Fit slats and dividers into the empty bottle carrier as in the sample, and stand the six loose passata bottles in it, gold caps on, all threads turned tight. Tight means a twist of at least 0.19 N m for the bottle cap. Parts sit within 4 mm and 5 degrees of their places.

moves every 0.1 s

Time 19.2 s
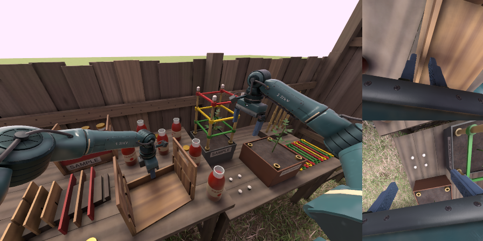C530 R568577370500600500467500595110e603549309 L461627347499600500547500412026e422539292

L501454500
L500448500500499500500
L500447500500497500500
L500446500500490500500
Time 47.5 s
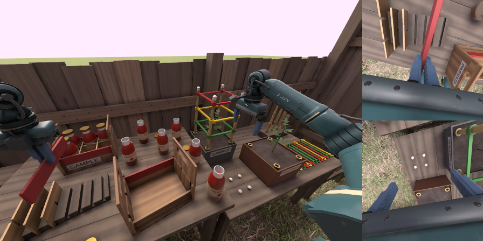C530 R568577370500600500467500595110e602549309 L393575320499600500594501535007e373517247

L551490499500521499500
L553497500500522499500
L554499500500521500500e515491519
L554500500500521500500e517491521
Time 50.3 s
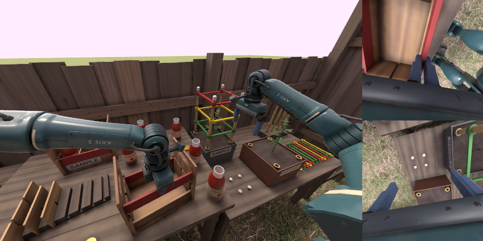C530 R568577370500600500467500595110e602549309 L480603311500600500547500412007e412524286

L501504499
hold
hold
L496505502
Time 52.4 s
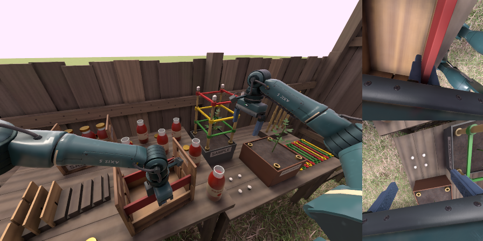C530 R568577370500600500467500595110e602549308 L478619312500600501547500412007e413533288

L499477499
L499476500
L499477500
L499479500
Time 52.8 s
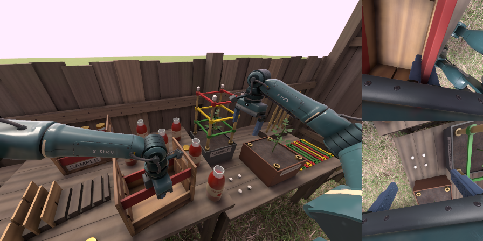C530 R568576370500600500467500595110e602549309 L478609312500600501547501412007e412528287

L499483499
L499490500
hold
hold
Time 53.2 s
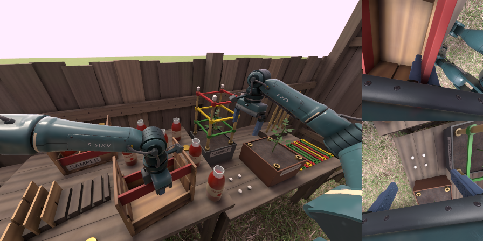C530 R568576370500600500467500595110e602549309 L478605312500600501547500412007e411526286

hold
L498508501
L498516502
L498523503
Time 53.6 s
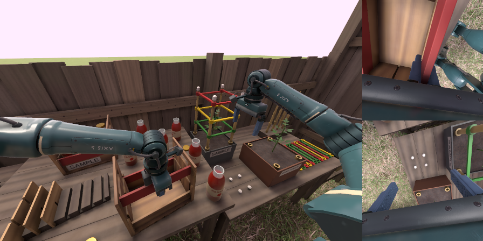C530 R568577370500600500467500595110e602549309 L478609313500600500547500412007e412528287

L497525503
L498523502
L498520502
L499516501
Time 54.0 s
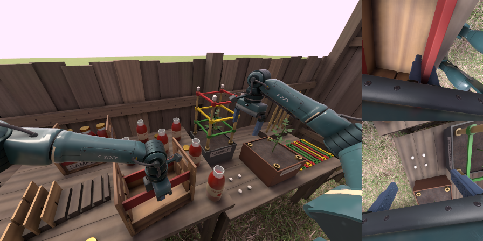C530 R568577370500600500467500595110e602549309 L477618314500600500547500412007e413533288

L499512500501500500510
L499507500501500500509
hold
hold
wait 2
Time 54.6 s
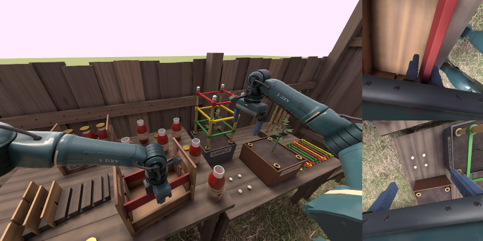C530 R568576370500600500467500595110e602549309 L477620314500600501547501412016e413535289

L501492500
L500484500
L500479500e498485497
L500478499
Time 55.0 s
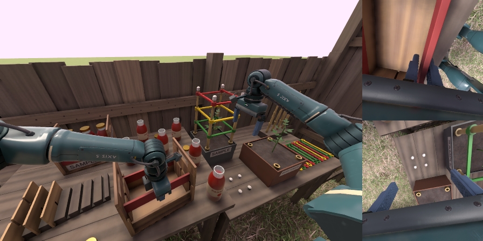C530 R568577370500600500467500595110e602549309 L477615314500600501547501412016e412531288

L500479500
L500483500
L500490500
hold
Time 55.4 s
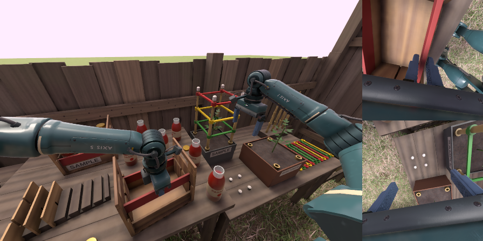C530 R568577370500600500467500595110e603549309 L477608314500600501547501412016e411527287

hold
L500501500500500500484
hold
hold
hold
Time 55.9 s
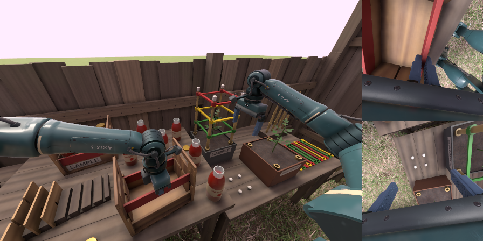C530 R568577370500600500467500595110e602549309 L477608314500600501547501412007e411527287

hold
hold
L501494499
L502489497
L503490493500501500500
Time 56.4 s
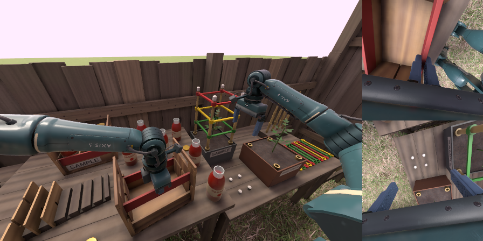C530 R568577370500600500467500595110e603549309 L478605313500600501547501412007e411526286

L504495490
L503498493
L501499497499500500500
hold
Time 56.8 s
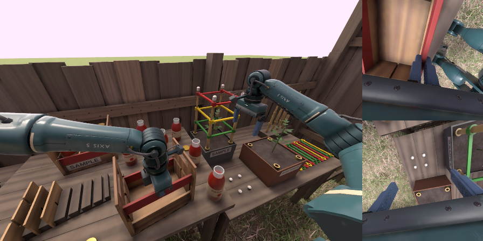C530 R568577370500600500467500595110e602549309 L479604311500600501546500411007e411525286

L500500500
L500501500
L500505500
L500510500
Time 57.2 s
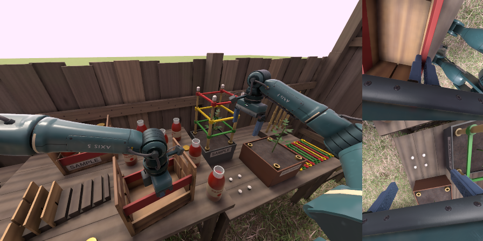C530 R568577370500600500467500595110e602549309 L479605311500600500546500411007e411526286

L500513499
L500513499
L500515500
L500519500
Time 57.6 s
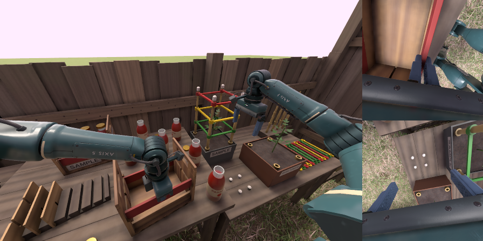C530 R568577370500600500467500595110e602549309 L479612311500600500546500411007e412529287

L500521500
L500520500
L500517500
L500512500
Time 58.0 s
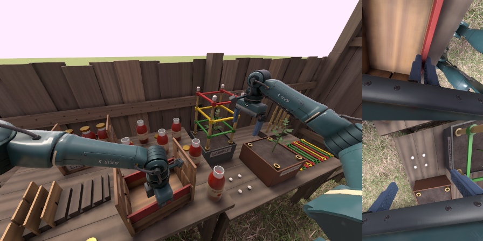C530 R568577370500600500467500595110e602549309 L479620311500600500546500411007e413534289

L500507499
hold
hold
L500503499500500499519
hold
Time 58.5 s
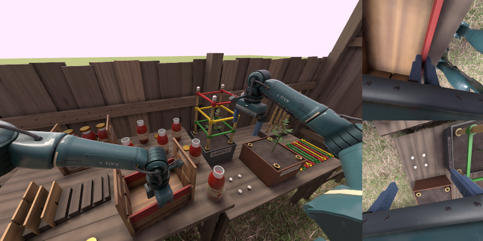C530 R568577370500600500467500595110e602549309 L479620311500600501546500411008e413534289

hold
hold
L500497500
L500488501
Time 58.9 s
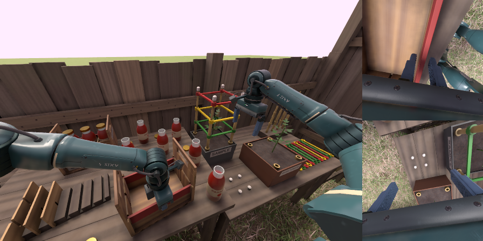C530 R568577370500600500467500595110e603549309 L479621310501600501546500411026e413535289

L500476501
L498463500e494475493
L494453500500498500500
L488448499500495500500
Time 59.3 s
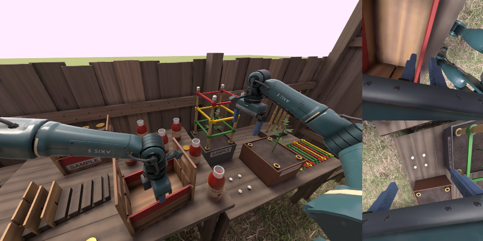C530 R568577370500600500467500595110e602549309 L478606311501600501547500412026e410525286

L482449499500493500500
L473455499499490500500
L464462499499487501504
L456470498499484501500
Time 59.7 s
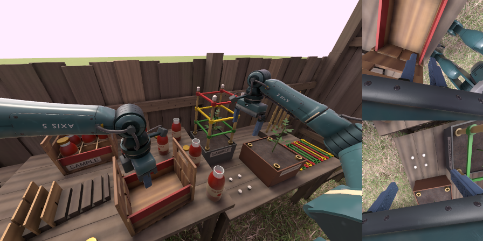C530 R568577370500600500467500595110e602549309 L467586310500600501560500420026e400516277

L451479497500482500505
L447489497500480500500e466495467
L446495497499479501500
L445498497499479501500
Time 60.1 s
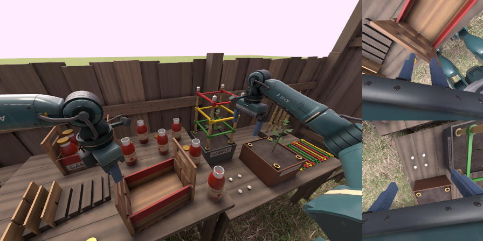C530 R568577370500600500467500595110e603549309 L444580309500600501580500440031e385514263

L445500498500480500504
L445501498500480500500
L445500497500480501500
L445500497500479501500e484505470
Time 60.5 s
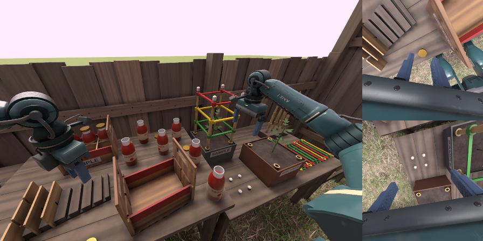C530 R568577370500600500467500595110e603549309 L421580308500600501595500467035e374518249

L446500497500479501504
L446500497499480500500
L445501498499480500500
L445501497500480501500
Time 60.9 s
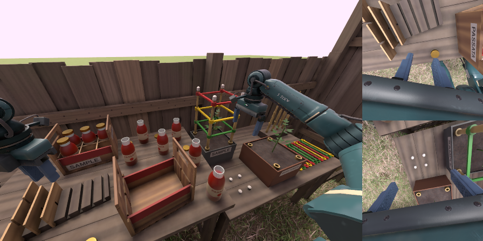C530 R568577370500600500467500595110e603549309 L397579307500600500600500498039e368521237

L445501497500479501504
L445500497500479500500e496503487
L446501498500480500500
L447505498500480501500
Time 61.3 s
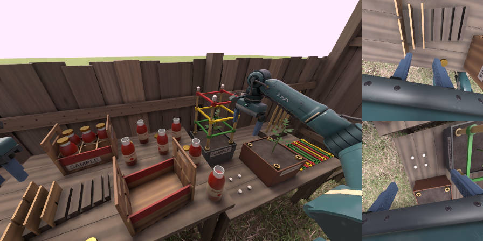C530 R568577370500600500467500595110e602549309 L373580306501600500596499528043e366524231

L450513497499481501500
L461527498499486501500
L475538499500491501503
L488535499
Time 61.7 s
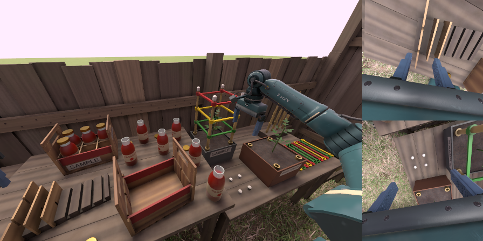C530 R568577370500600500467500595110e603549309 L356590305500600499587500549044e365528231

L496525500501498500500
L500513500
L501504500500500500500
hold
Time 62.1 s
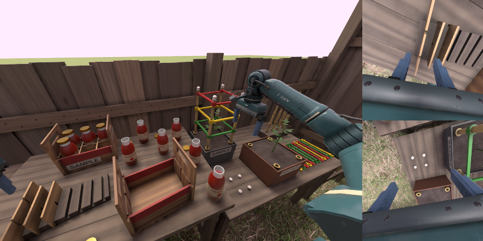C530 R568577370500600500467500595110e603549309 L355597305500600500586500550046e364531231

hold
hold
hold
L500511500500500500492
L500523500500500500480
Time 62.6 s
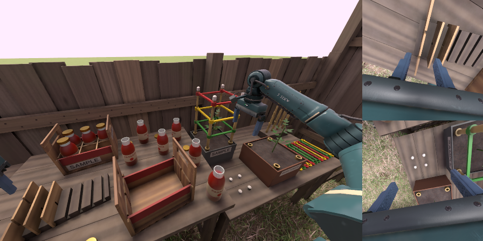C530 R568577370500600500467500595110e602549309 L355599305500600500587500550042e364531232

L499533500e500507505
L499537500
L500535500
L500531500
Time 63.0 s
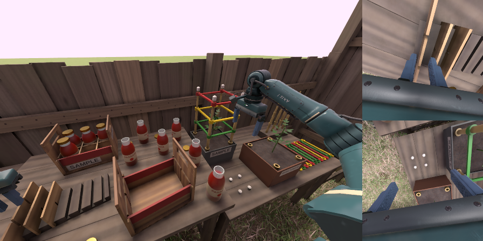C530 R568577370500600500467500595110e602549309 L355614305500600500587500550026e364536234

L500525500501500501500
L500520500e499513502
L500512500
L499504499500500500500
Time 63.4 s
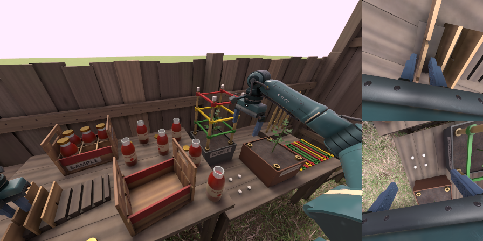C530 R568577370500600500467500595110e603549309 L355623306500600500587500550026e364541235

L500500500
L501499500500500500474
L500500500
hold
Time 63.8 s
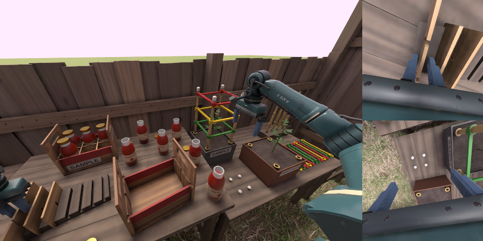C530 R568577370500600500467500595110e603549309 L355623305499600500587500550017e364541235

L500500500
hold
hold
hold
hold
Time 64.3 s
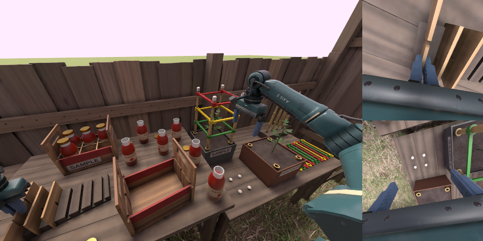C530 R568577370500600500467500595110e603549309 L355623305499600500587500550005e364541235

L500488500
L500475500
L500460500
L500451500
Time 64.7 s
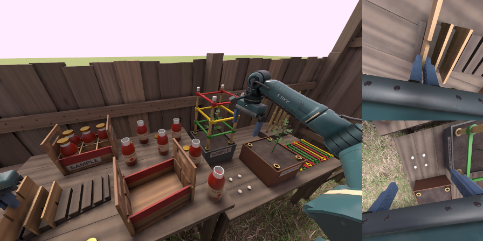C530 R568577370500600500467500595110e603549309 L355610305499600501587500550005e364538233

L500446501
L500444501
L502444501500501500500e503481498
L506445501500502500500e504480500
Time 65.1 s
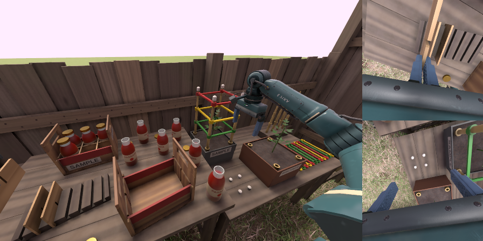C530 R568577370500600500467500595110e603549309 L356586306499600501587500549005e364530230

L515447503499505500500e505481503
L525452506499508500500e506482506
L537462508500512500500e506484509
L545473510500516500500e507485511
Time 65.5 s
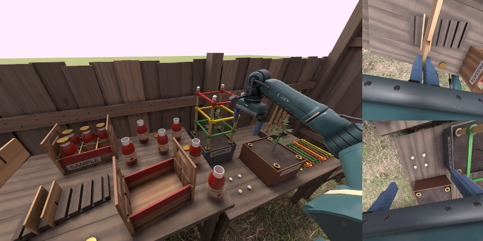C530 R568577370500600500467500595110e602549309 L368567308499600500593501536005e367522232

L551484511500518499500
L554493512500518499500
L555498512500518500500
L556500512500519500500
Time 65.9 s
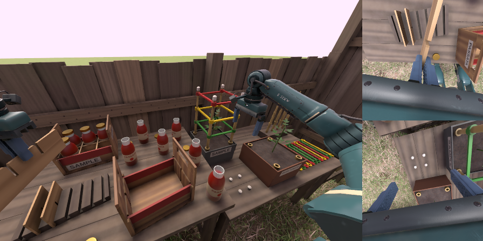C530 R568577370500600500467500595110e603549309 L392564313499600500600501510005e370518239

L556500511500519499500
L556500511500519499500e515490525
L555500512500518499500
L555499512500518500500
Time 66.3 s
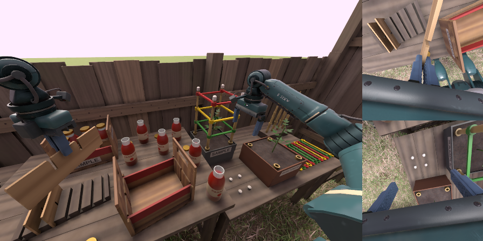C530 R568577370500600500467500595110e602549309 L416564318500600500598500482005e377514251

L555500512500519500500
L555500511501519500500
L555500511500518499500e528493529
L555499512500518499500
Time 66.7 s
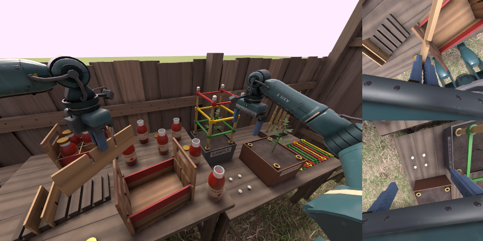C530 R568577370500600500467500595110e603549309 L440564322500600500589500455005e388512264

L555499512500519500500
L555499512501519500500
L553500511501518499500
L549501510500516499500
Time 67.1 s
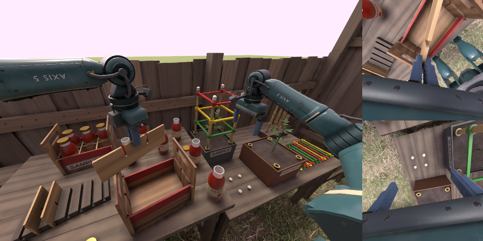C530 R568577370500600500467500595110e602549309 L463564327500600500574500432005e403511277

L534507507500511500500
L518512504500506500500
L506510502
hold
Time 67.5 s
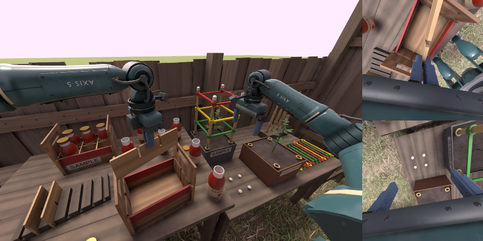C530 R568577370500600500467500595110e603549309 L470568329500600500568500426005e411513282

hold
L500499499500501500500
hold
L499500500
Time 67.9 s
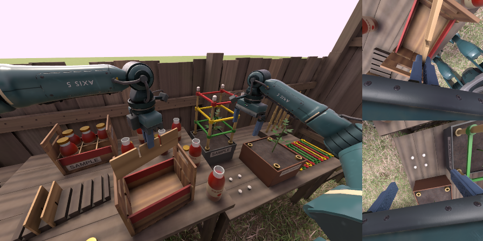C530 R568577370500600500467500595110e603549309 L470568329500600500567500426005e411513282

L499502500
L500511500
L501521499501501500500
L500531499501506500500
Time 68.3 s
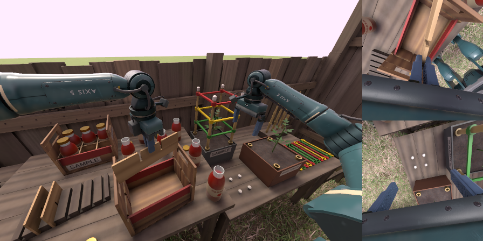C530 R568577370500600500467500595110e602549309 L470574328500600501566501425005e410515282

L500536500500511500500e498515505
L500537500500514500500
L500534500500516500500
L500529500500512500500
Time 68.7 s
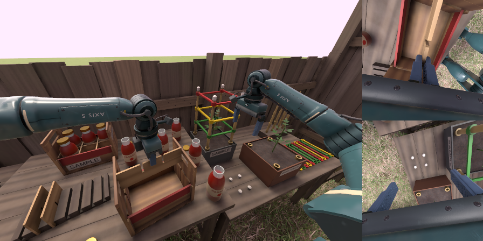C530 R568577370500600500467500595110e602549309 L470589328500600501549501413005e409523285

L500522500500506500500
L500512500
L500504500500501500500
hold
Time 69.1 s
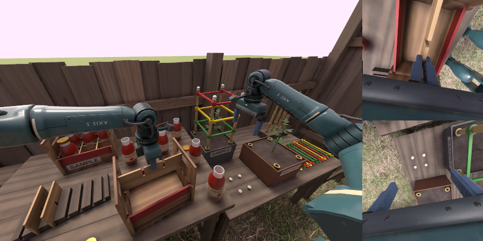C530 R568577370500600500467500595110e602549309 L470594328500600501545501411005e409526285

hold
L500504500
L500509500500499500500
L500512500
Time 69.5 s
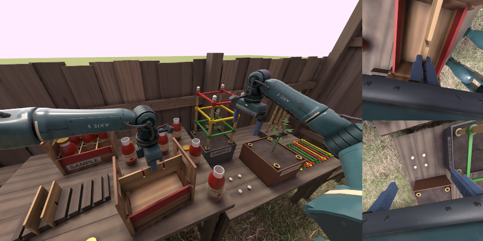C530 R568577370500600500467500595110e602549309 L470597328500600500546500411005e409527286

L500513500
L500514500
L500515500
L500521500
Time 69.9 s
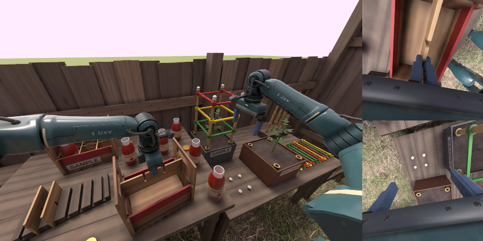C530 R568577370500600500467500595110e602549309 L470603329500600501546500411005e410530287

L499527500
L499530500
L499530500
L500527499
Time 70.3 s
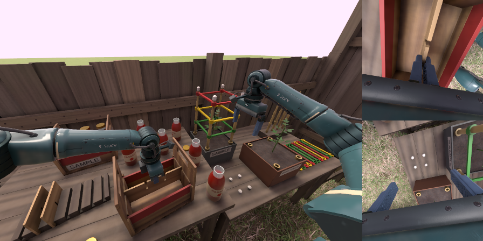C530 R568577370500600500467500595110e602549309 L470616329500600501546500411005e410537288

L500522499
L499517500
L499512500
L500507499
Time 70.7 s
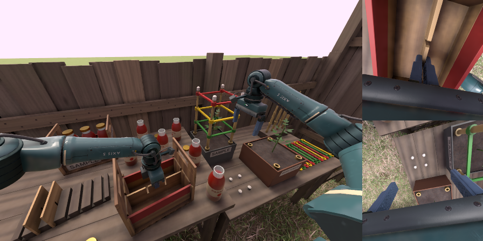C530 R568577370500600500467500595110e602549309 L470622329500600501546500411005e411541289

hold
hold
L499502500500500501521
hold
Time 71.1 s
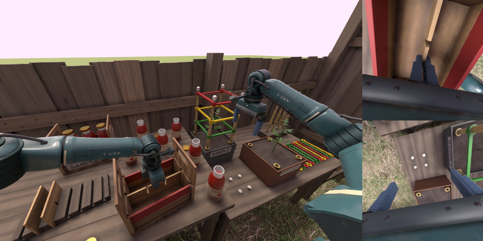C530 R568577370500600500467500595110e602549309 L470623329500600501546501411009e411541289

hold
hold
hold
hold
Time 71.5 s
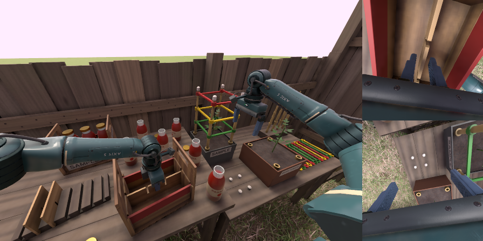C530 R568577370500600500467500595110e602549309 L470623329499600501546501411026e412542289

L500498500
L500488500
L500476500e498483498
L499462500500499499500
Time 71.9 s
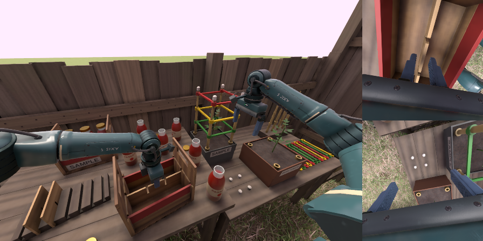C530 R568576370500600500467500595110e602549309 L470616328499600501546501411026e411538288

L496452499
L491448499500496500500
L487448497499493500500
L479451496499489500500
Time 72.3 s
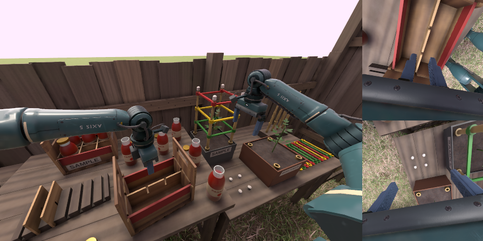C530 R568576370500600500467500595110e602549309 L465593328500600501553501415026e406526284

L470456494500486500504
L461466493500481500500
L454475491500477500506
L449487490499475500500e469490471
